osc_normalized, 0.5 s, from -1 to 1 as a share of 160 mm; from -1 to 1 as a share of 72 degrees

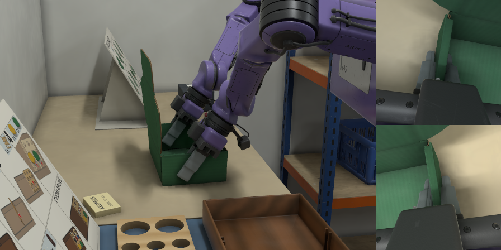R 550 -188 34, 58 9 -81, 15 -99 -1, 13. L 513 38 30, 57 9 -81, 16 -99 0, 13. Base. Camera 546 1136 484, -4 -95 -30, -100 4 0

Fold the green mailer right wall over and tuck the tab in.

[0.004, 0.000, -0.056, -0.001, 0.002, 0.001, 0.83, 0.000, 0.000, 0.000, 0.000, 0.000, 0.000, 1.00, 0.000, 0.000, 0.000]
